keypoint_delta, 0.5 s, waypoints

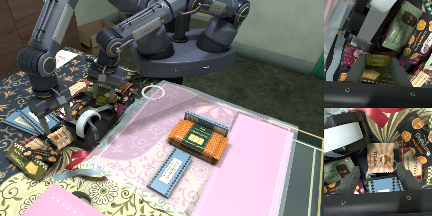R -302 563 543, 0 100 0, -63 1 -77, 68. L -187 564 686, -21 98 2, -97 -21 10, 45. Camera 1360, 3 66 75, 100 -5 0

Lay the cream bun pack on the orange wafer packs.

R501500500 L506475499503501501494499503
